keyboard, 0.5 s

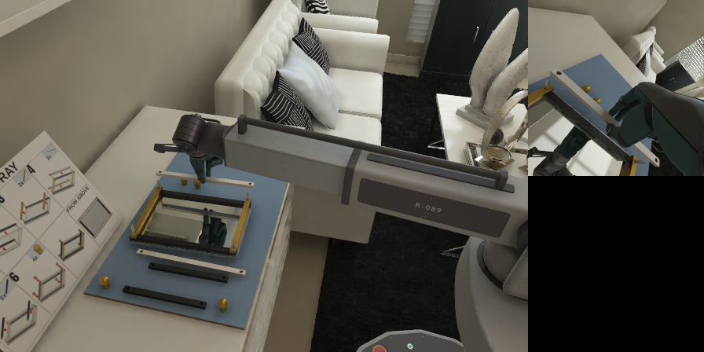R -147 741 917, 4 100 -4, 11 4 99, 11, tips 15 35 122, 23 62 122, 6 60 123, -8 29 69, -17 31 61. Base. Camera 839, 1 63 78, 100 -2 0

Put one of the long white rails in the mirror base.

> a4 f3 s6 q1 x11
